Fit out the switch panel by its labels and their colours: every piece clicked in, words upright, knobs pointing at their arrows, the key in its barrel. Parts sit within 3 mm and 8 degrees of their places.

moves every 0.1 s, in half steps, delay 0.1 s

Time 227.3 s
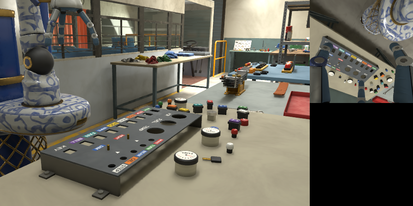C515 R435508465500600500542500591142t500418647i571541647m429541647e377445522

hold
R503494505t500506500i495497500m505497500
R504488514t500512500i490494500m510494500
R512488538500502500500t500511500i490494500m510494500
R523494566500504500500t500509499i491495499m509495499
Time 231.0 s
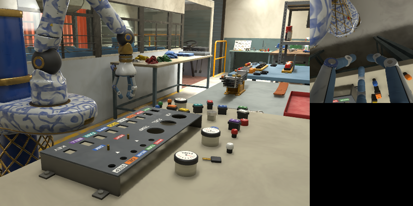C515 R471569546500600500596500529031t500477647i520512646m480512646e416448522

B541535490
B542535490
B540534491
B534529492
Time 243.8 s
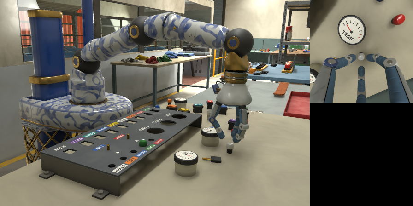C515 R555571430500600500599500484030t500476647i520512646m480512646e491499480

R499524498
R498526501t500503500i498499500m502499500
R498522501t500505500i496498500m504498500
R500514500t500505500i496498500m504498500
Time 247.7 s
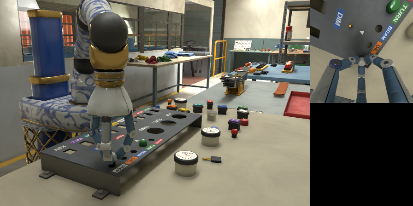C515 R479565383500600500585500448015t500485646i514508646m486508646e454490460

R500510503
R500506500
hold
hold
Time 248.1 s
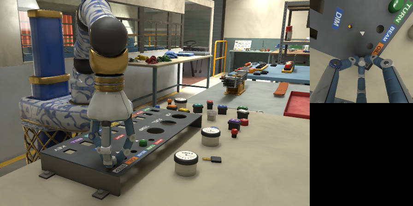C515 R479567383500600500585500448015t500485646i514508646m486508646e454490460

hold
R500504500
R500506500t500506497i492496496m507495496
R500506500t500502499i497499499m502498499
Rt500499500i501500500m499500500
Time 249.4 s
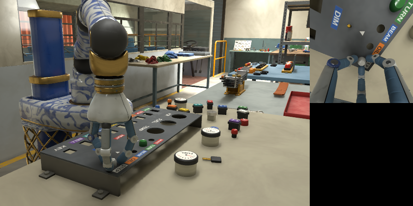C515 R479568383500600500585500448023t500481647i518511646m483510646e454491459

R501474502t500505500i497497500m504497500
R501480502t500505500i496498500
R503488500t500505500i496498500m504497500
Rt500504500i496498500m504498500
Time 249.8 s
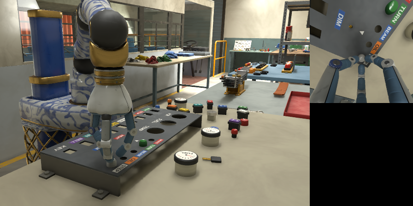C515 R479564383500600500585500448016t500486647i515509646m486508646e454489460

Rt500503500i496498500m504498500
Ri496498500m503498500
R500502500t500502499i498498499m503498499
R500504500t500506497i494496496m507496496
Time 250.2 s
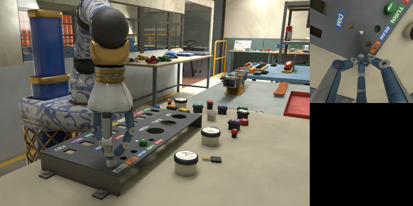C515 R479563383500600500585500448007t500490647i511507647m490506647e454490460

R500512500t500501500i499499500m501499500
R498522501t500502499i496498498m503498498
R500530500t500501499i498499499m502499499
R500536503t500498501i500500501m498501502
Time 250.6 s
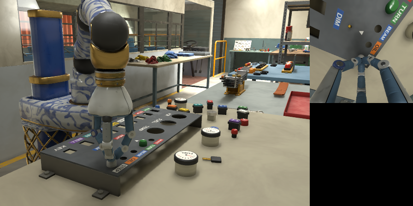C515 R479565383500600500585500448001t500492646i508505645m493504645e454490460

R500536500t500501500i499500500m500500501
Rt500505498i495497497m504498499
Ri494497497
R500534503
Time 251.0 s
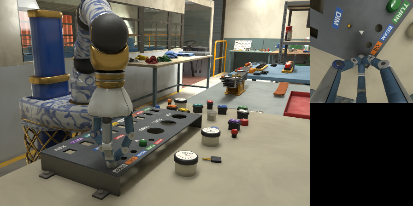C515 R479566383501600498585499448002t500491646i509505646m493504644e454490460

hold
hold
R506506505
R516484516t500504499m503497500
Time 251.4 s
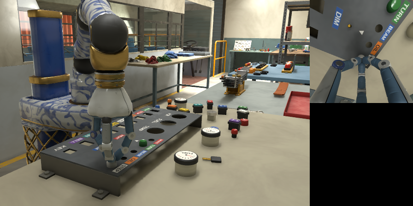C515 R479566383501600498585499448002t500491645i509505645m493505643e454490460

R541478537t500499500i499499499m500499500
R565482557t500490501i508504501m492504501
R581492570t500485501i513507502m487507502
R589496577i512507502m488507502
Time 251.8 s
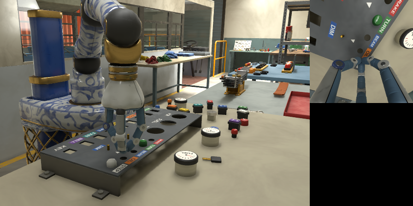C515 R485563389500600500585500448001t500491646i508504645m493504645e457484465

R592498582500498500500
R595500582500496500500
R594500580t500499500
R594500580502498499500
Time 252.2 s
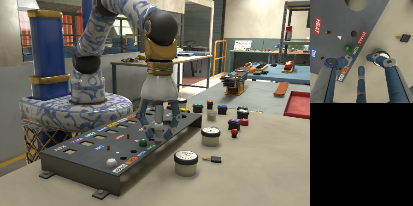C515 R504563405500600499586500449029t500477647i520511647m480511647e465477474

R594500580
R594500580500498500500
R594500583500496500500
R595500582
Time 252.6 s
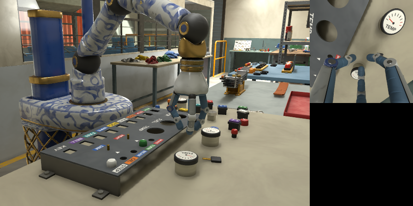C515 R527562425500600500587500450031t500477647i521512647m480512647e474476482

R593500579
R594500580502498499500
R594504583
R590510578499498498500
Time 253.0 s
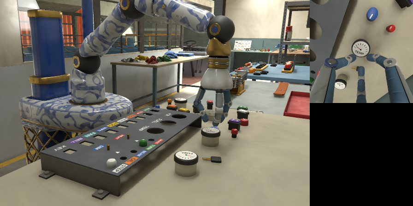C515 R547562442499600500588501452031t500477647i521512647m480512647e484479490

R579518569499498498500
R563526554
R539532534502498499500
R518534514
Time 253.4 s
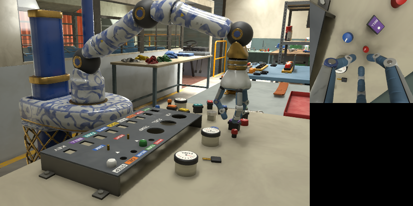C515 R564566457499600500588500453031t500477647i521512647m480512647e494486495

R505522504
hold
R500500500
hold
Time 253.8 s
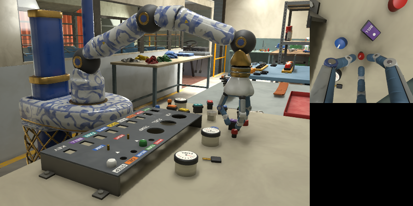C515 R566571459500600500588500453031t500477647i521512647m480512647e496489496

hold
R498508501
R497516502
R498524501
R500526500t500503500i497498500m503499500
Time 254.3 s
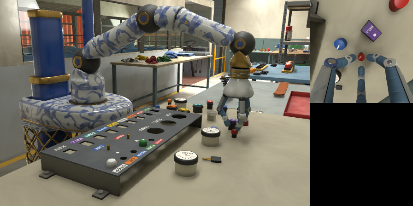C515 R566572460500600500588500453031t500477647i521512647m480512647e496489496

R500522500t500505500i495497500m504498500
R498514501t500505500m504497500
Rt500505500i495497500m504497500
R500502500t500505500i495497500m505497500
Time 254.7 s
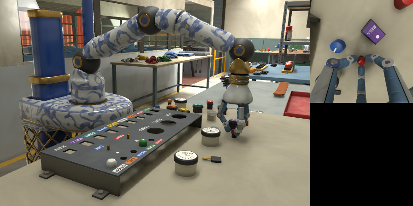C515 R566577460500600500588500453022t500481647i517510647m483510647e496491495

Rt500505500i495497500m505498500
Rt500502499i497498498m503499498
R500498500t500505497i493496496m507496496
R500484500t500508495i489494493m511494493
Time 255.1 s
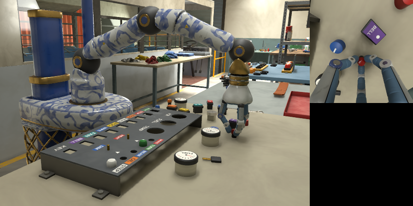C515 R566577460500600500588500453017t500484647i514508648m485509648e496491495

R495466496i488494493m511493494
R476446487
R455436475m510494495
R425442457i489495495
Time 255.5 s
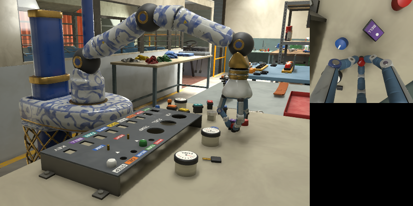C515 R565573459500600500588500453015t500484646i514507646m486508646e494487495

R401458443e433438479
R386474434e428444475
R386486434
R384496433
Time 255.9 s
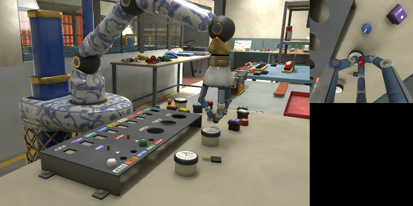C515 R545561448501600500588499453015t500484646i514508646m486508646e481474492

R385498435
R384500433
R388500435
R397502441
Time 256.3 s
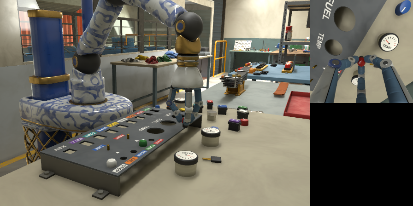C515 R523561435501600500589499453015t500484646i514508646m486508646e468467488

R411504451
R437512464
R466518480
R487512492
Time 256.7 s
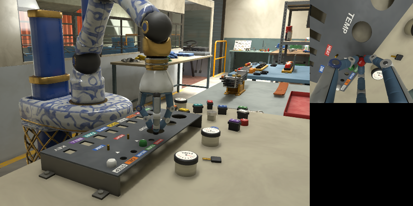C515 R501562422501600500588499453015t500484646i514508646m486508646e460465484

hold
R500500500
hold
R500500500
hold
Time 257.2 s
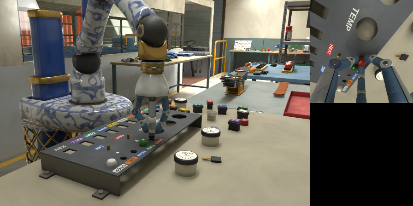C515 R500564421500600500588500453015t500484646i514508646m486508646e459466483

hold
R500502500
R498506501
R498510501
R500510500
R500510500
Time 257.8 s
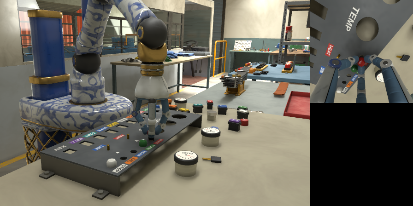C515 R499565421500600500588500453015t500484646i514508646m486508646e459466483

R500510500
hold
hold
hold
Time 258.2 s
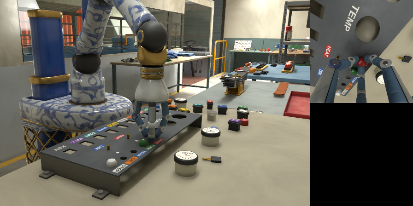C515 R499567421500600500588500453015t500484646i514508646m486508646e460467482

R500502500i489494494m510493495
R500504500t500506498i492495496m507495497
R500504500t500502499i497498499m503498499
Rt500499500i501500500m500501500
Ri501501500m499501500
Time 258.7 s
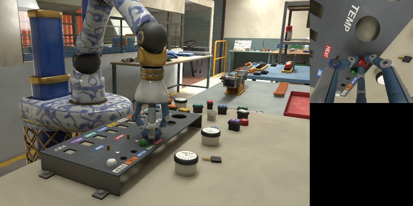C515 R500568421500600500588500453016t500484646i514508647m485508647e460467482

Rt500498500i501501500m498501500
Rt500498500i502501500
Rt500498500i502501500m498501500
Rt500498500i503502500
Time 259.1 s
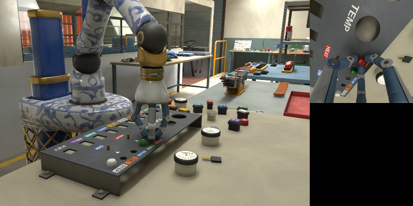C515 R500568421500600500588500453021t500481646i516509647m483509647e460467482

hold
Rm499501500
R500498500t500499500
R500488500
R500478500t500503500i497498500m503498500
R498476501t500505500i495497500m505497500
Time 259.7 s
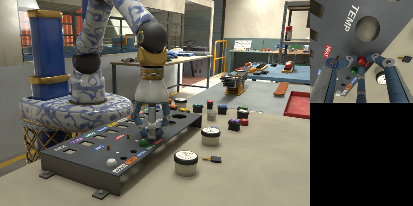C515 R500568421500600500588500453026t500479646i519510647m482510647e460467482

R500482503i495497500
R501488502t500505500i494497499m505497499
Rt500505500i494497499m505497499
Rt500505500m505498500
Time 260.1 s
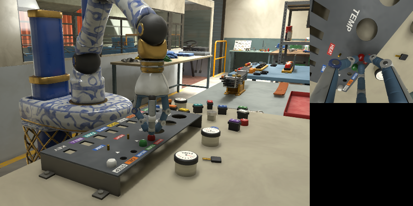C515 R500563422500600500588500453014t500485646i513507647m487507647e459465484

Rt500501499i498499499m502499499
R500502500t500504498i494497497m506497497
R500506500t500501500i499500500m501499500
R500514500t500504499i496498498m504497498
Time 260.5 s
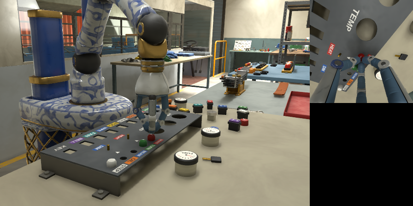C515 R500563422500600500588500453004t500489646i508505645m492505645e459465484

R500522500t500506497i493496496m507496496
R499528498t500507497i491495495m509495495
R498534501t500499501i501501501m499501501
R498534501t500502499i497499499m503499499
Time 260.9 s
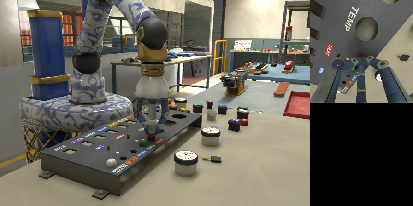C515 R500565421501600499588499453000t500491645i507503644m494503644e460466483

Rt500503499i496498499
hold
hold
R506508508
R517488517
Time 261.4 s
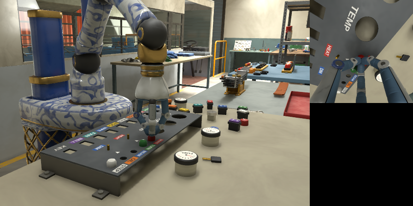C515 R500566421501600499588499453000t500491645i507504644m493503644e460466483

R547486542501498502500t500497500i502501501m499502501
R574490563500496500500t500487501i512507502m489507502
R592496574500494500500t500481501i518511502m483510502
R598498580500494500500t500484501m485509502
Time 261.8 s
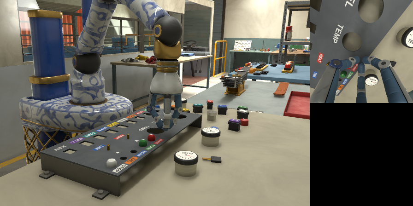C515 R511564431500600500589500455014t500483646i512507646m487507646e463465487

R603500586500492500500
R602500585502490499500m496503500
R602500585502490499500i502501500
R601500583500490500500
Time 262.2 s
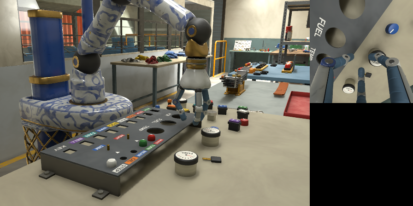C515 R533564449500600500592500461041t500471647i524514647m476514647e472466493

R602500585500490500500
R602500585500490497500
R601500583500490497500
R602502585500490500500
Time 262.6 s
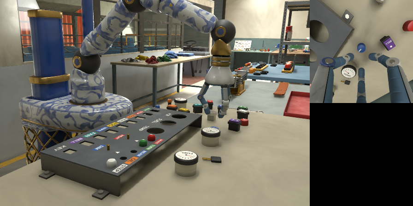C515 R555564468500600500595500468042t500471647i525515647m475515647e484472499

R602506585500492500500
R600510581500492497500
R587518573500492497500
R573530561
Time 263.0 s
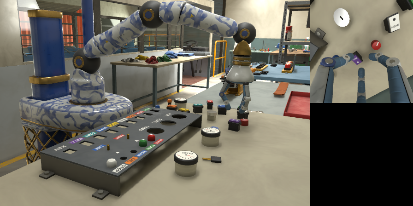C515 R576565485499600500596501474042t500471647i525515647m475515647e498485506

R547538538499498498500
R522538517
R505522504
hold
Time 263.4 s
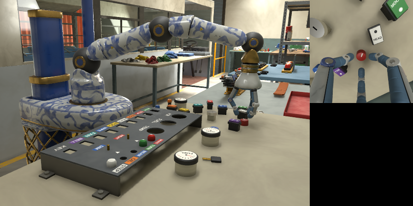C515 R584572492499600500597501475042t500471647i525515647m475515647e506498510

hold
hold
hold
R499508498
R497518500
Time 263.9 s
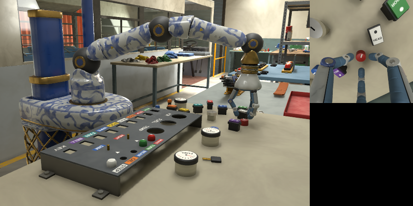C515 R584573493500600500597500475042t500471647i525515647m475515647e506498510

R497524500
R498524501t500503500i497498500m502498500
R500520500t500506500i495497500m504497500
R500514500m504497500
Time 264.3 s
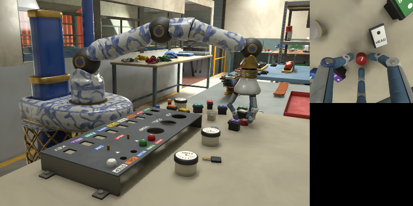C515 R584577493500600500597500475041t500471647i525514647m475514647e506498510

R500506500t500506500i495497500m505498500
Rt500506500i495497500m505498500
Rt500506500i495497500m505498500
Rt500501499i498499499m501499499
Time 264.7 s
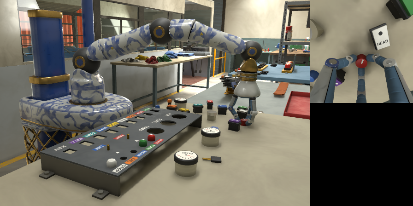C515 R584579493500600500597500475027t500479647i519511647m481512647e506499510

R500498500t500504498i494497497m505496497
R500486500t500507496i490494494m510494495
R496468498t500509496i488493494m512494495
R483446490500506500500
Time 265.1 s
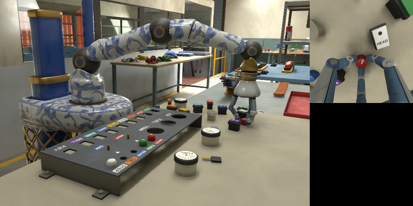C515 R584578493500600500597500475025t500480647i518510646m481510646e506499510

R468434479500514500500
R443436462500526500500
R422450445500538500500
R405464432502550499500
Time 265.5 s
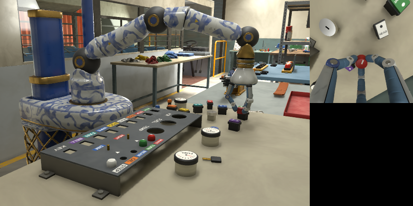C515 R577566488500600499594500465024t500481646i517510646m482510646e500487508

R399480430503560500500
R397492431501566502500
R397496431500568503500
R397498428501568502500
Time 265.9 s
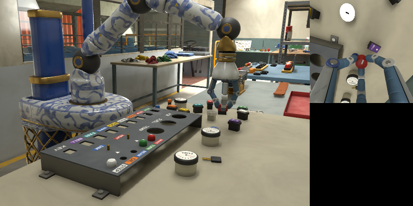C515 R556561473501600500571500429024t500481646i517510646m482510646e486471505

R399500430500568500500
R399500430500568500500
R397498431500568500500
R396500429500570503500
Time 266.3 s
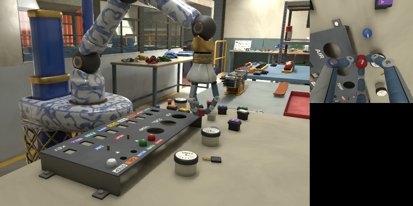C515 R534561458501600500527500404024t500481646i517510646m482510646e475463503

R399500430500570503500
R400500431500568500500
R396500429500568500500
R399498430500560500500
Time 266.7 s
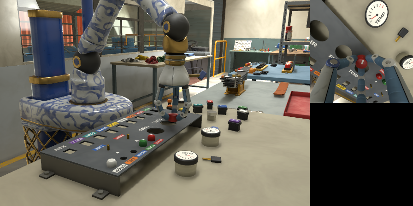C515 R512561443501600500475500403024t500481646i517510646m482510646e468460501

R399498430500552503500
R410498439500540503500
R424500449498528501500
R448506466500516500500
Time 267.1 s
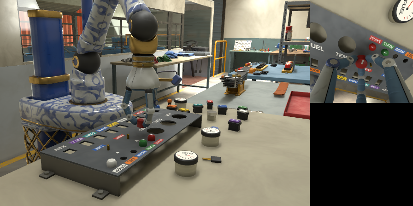C515 R493561430500600500442500418024t500481646i517510646m482510646e464460495

R469510478
R487508489
R496502498498500501500
hold
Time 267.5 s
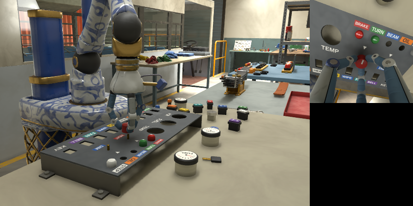C515 R483562423500600501434501425024t500481646i517510646m482510646e462462492

hold
hold
R500500500
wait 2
R502504499500498500500
R503510498499496498500
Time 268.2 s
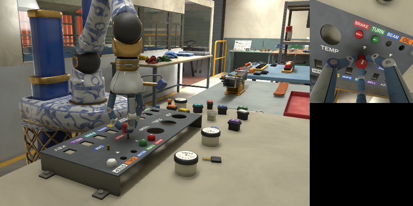C515 R483562423500600500434500425024t500481646i517510646m482510646e462461492

R503512498
R500510500
R500510500
R500510500
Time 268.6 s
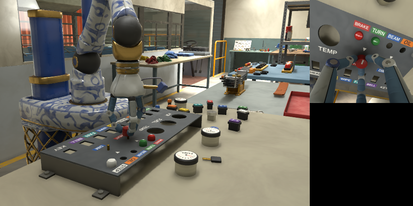C515 R484565423500600499436500423024t500481646i517510646m482510646e463462491

hold
hold
hold
R500504500
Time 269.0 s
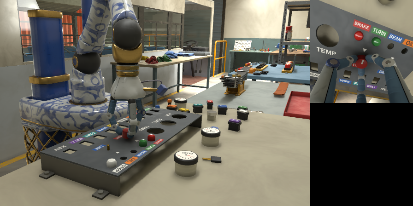C515 R484566423500600499436500424024t500481646i517510646m482510646e463462491

R500510500t500506498i492496497m509496497
R500508500t500502499i497499499m503499499
Rt500499500i501500500m499500500
Rt500499500i501500500m499501500
